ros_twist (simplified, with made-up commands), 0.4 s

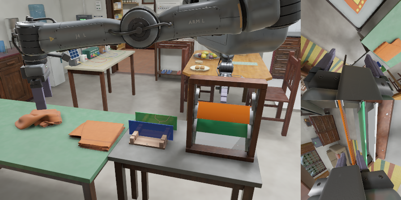R -117 -212 1033, 37 67 -64, -32 -56 -77, 32. L 666 16 1232, 0 0 -100, 0 -100 0, 94. Base. Camera 476 779 1527, -19 -90 -40, -98 22 -2

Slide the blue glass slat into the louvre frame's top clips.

right_twist: {linear: {x: 0.090, y: -0.163, z: 0.012}, angular: {x: -0.27, y: 0.15, z: 0.00}}
right_gripper: {position: 0.032}
left_twist: {linear: {x: 0.000, y: 0.000, z: 0.000}, angular: {x: 0.00, y: 0.00, z: 0.00}}
left_gripper: {position: 0.094}
cmd_vel: {linear: {x: 0.000, y: 0.000}, angular: {z: 0.000}}
